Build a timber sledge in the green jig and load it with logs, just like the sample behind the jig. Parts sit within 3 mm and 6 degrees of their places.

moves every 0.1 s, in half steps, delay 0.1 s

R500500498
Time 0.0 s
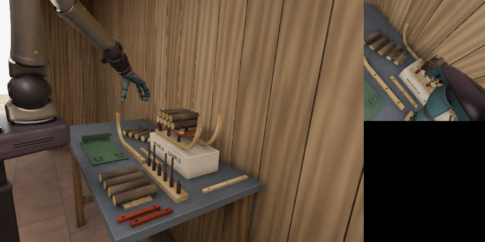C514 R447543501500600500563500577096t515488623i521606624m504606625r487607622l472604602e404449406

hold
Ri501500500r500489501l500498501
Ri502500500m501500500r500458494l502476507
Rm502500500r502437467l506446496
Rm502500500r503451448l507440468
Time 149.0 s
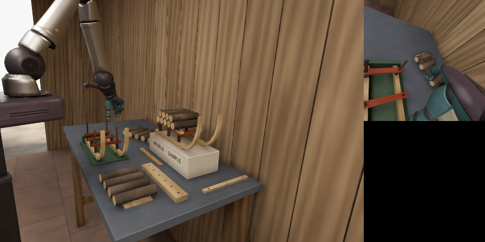C514 R417573532499600501520499598090t514495624i524599625m506599625r490541566l479539560e404438481

R594512459500548500500
R594514459500546498500
R592520459500546498500
R590524459500546498500
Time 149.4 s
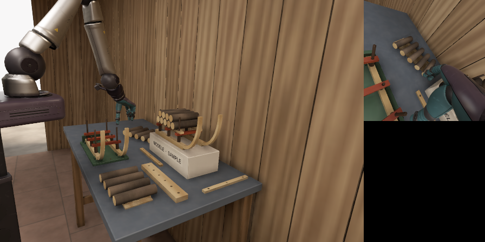C514 R434576525499600501547499588090t514495624i524599625m506599625r490541566l479539560e407440483

R586534460500548498500
R583542465500546498500
R567554470500544498500
R551560478500540500500
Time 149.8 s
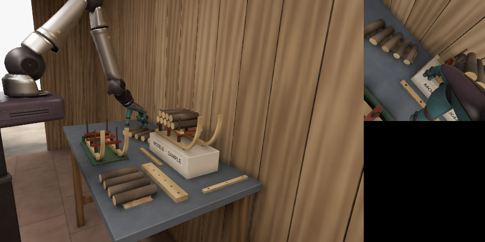C514 R449582519500600501571499571090t514495624i524599625m506599625r490541566l479539560e411447489

R530556486500532500500
R514546491500524498500
R505526495
R501512496
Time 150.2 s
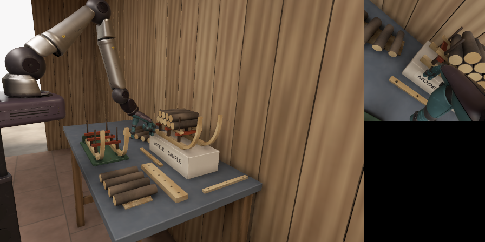C514 R455592516500600501583499556090t514495624i524599625m506599625r490541566l479539560e413455498

R500502498500502500500
hold
hold
hold
hold
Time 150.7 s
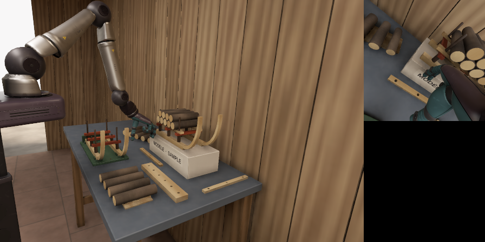C514 R455593516500600501584500555090t514495624i524599625m506599625r490541566l479539560e413456498

R500514498t501503501i500499500m500499500e499516516
R502534498t501509502i500496501m500496500r500500498l500501498e507534525
R502560498498500500500t500504500i500498500m500498500r500500499l500500499e517558535
R502578498t500508501i500496501m500496500r500500498l500500498e526574538
R500582498t500495499i500502500m500501500r500500501l500500501e526580538
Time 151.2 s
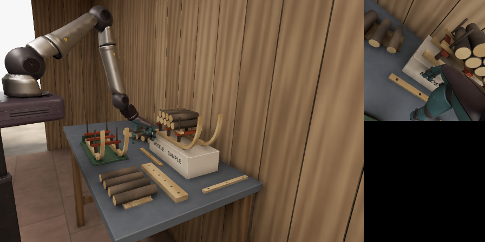C514 R455600516500600500584500555081t515501625i524596626m506597625r490541565l479539559e415464503

R500578498t500495499i500501499e523578532
R500562498i500501499e519564523
R500546498e513548516
R502526498e508528509
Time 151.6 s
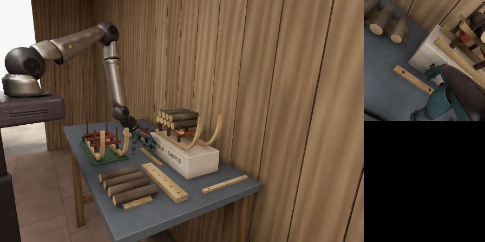C514 R455613516500600500584500555085t515497625i524597625m506597626r490541566l479539559e419476508

Re503512504
Rm500502499
hold
hold
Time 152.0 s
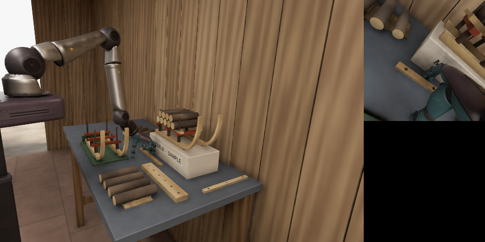C514 R455615516500600500584500555085t515497624i524597625m506597625r490541566l479539559e419478509

Rt500506500i500494500m500495500
Rt500512500i500488500m500488500
Rt500511500i500488500m500488500
Rt500511500i500488500m500488500
Rt500510500i500488500m500488500
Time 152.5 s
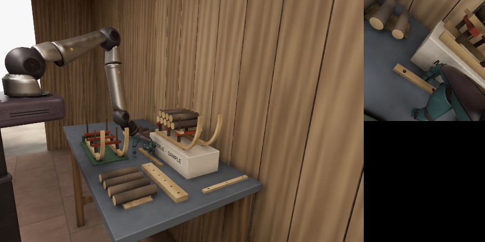C514 R456615516500600500584500555062t515508625i524585625m506585625r490541566l479539559e419478509

Rt500510500i500488500m500488500
Rt500509500i500489500m500488500
Rt500510500i500495500m500495500
Rt500501500
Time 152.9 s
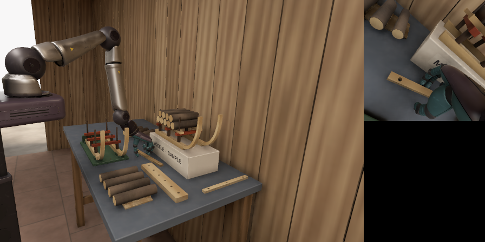C514 R455615516500600500584500555035t515520625i524570625m506570625r490541566l479539559e419478508

Rt501508498i499494499m500495499r500500499l500500499
Rt500503500i500498500m500498500r500499500l501500500
Rt501511498i499496499m500496499r500500499l500500499
Rt499500500i500501500m500501500r500500501l500500501
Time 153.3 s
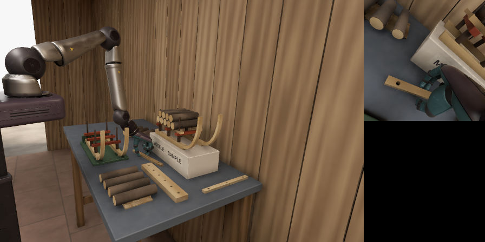C514 R455615516500600500584500555025t516527624i523566625m506567625r490540566l479539559e419478508

hold
Rt499496501
hold
Rr500500499
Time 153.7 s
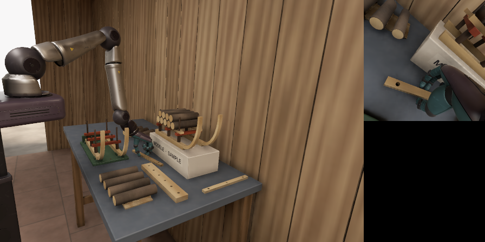C514 R455615516500600500584500555026t515526624i523567625m506568625r490540567l479539560e419478508

R500502498
R500504498
R500504498
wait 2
Rt500505500i500497500m500496500
hold
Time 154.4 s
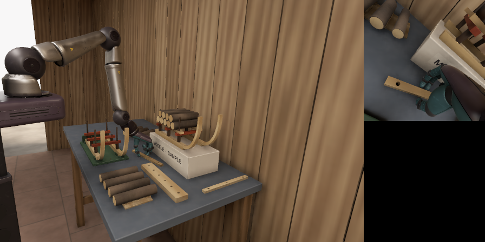C514 R455616516500600500584500555026t515526624i523567625m506568625r490540566l479539560e419478508

Ri500496500m500496500
Rt500506499i500496500m500496500
Ri500496500m500496500
Rt500506499i500496500m500496500
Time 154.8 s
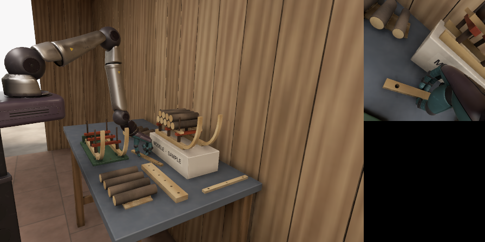C514 R455616516499600500584501555019t515528625i523561625m506563625r490540566l479539560e419478508

Rt500501500i500496500m500501500
Ri500496500
Ri500496500
Rt501507498i500499499m500497499
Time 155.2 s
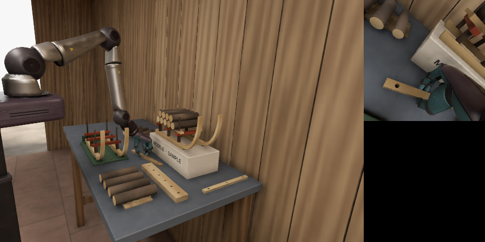C514 R455616516500600500584500555017t515528625i524558625m506563625r490540566l479539560e419478508

Rt502517495i499495497m500492497r500500498l500500498
Rt503525492i498491496m500489496r500500497l501500497
R500494500t503525491i498489496m499489495r500500497
R500480500m499490496r500500497l501501497
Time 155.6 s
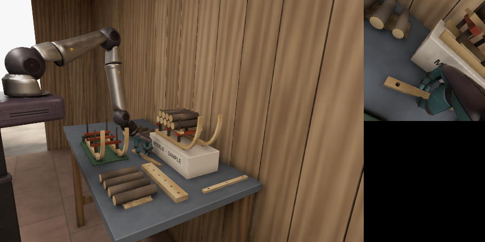C514 R455616516500600500584501555013t515531624i524558625m507561625r490540563l479539558e419478508

R498456498t502523492r500500497
R496430499i497488495r500500497l500500498
R483412507r500500497l500500498
R463404518
